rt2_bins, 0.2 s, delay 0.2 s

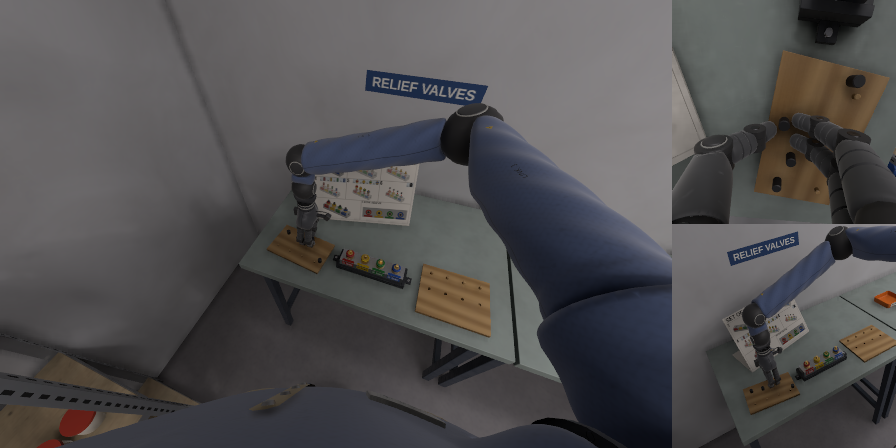R 706 178 34, 1 0 -100, -98 19 0, 18, tips 0 -21 177, 15 19 178, -15 19 178. Base. Camera 135 7 821, 63 8 -77, 12 -99 0

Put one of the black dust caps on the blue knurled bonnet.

0 128 128 128 128 128 128 236 128 132 128 128 124 128 128 124 128 128 128 128
